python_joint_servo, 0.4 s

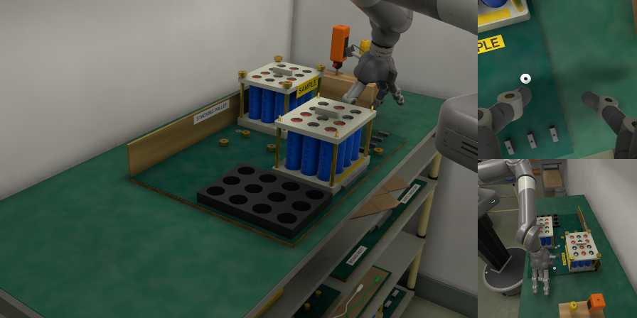R joints -28 77 -65 98 74 68 -7, 662 -164 60, 23 -3 -97, 12 -99 5, 70, tips 0 -49 175, 30 122 160, 0 45 176, -30 122 160. Torso joints 837. Base. Camera -393 843 623, 77 -45 -45, -50 -87 2
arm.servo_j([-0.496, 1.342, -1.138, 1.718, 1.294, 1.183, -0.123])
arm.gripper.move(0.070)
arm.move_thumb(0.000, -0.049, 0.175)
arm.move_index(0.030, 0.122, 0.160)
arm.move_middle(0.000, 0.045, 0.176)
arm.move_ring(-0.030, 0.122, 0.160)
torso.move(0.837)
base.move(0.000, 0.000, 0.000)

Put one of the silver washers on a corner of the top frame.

arm.servo_j([-0.524, 1.478, -1.213, 1.506, 1.066, 1.404, 0.517])
arm.gripper.move(0.036)
arm.move_thumb(0.000, -0.033, 0.157)
arm.move_index(0.030, 0.125, 0.157)
arm.move_middle(0.000, 0.024, 0.161)
arm.move_ring(-0.030, 0.125, 0.157)
torso.move(0.838)
